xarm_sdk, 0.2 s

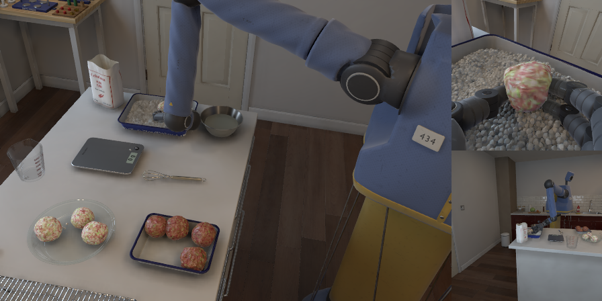R -11 -997 933, -46 -78 -42, -86 50 0, 44, tips 0 -33 176, 15 35 178, -15 31 178. Base. Camera 1088 -60 1890, -67 -40 -62, -55 83 6
arm.set_servo_cartesian([-10.9, -997.4, 933.0, 179.9, -65.1, -120.1])
arm.set_gripper_position(246)
arm.move_thumb(0.0, -33.3, 176.3)
arm.move_index(15.2, 35.0, 178.1)
arm.move_middle(-15.2, 31.5, 177.8)
base.move(0.0, 0.0, 0.0)

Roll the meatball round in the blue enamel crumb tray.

arm.set_servo_cartesian([-10.9, -997.3, 933.0, 179.9, -65.1, -120.1])
arm.set_gripper_position(164)
arm.move_thumb(0.0, -30.1, 175.5)
arm.move_index(15.2, 30.1, 177.2)
arm.move_middle(-15.2, 32.1, 177.9)
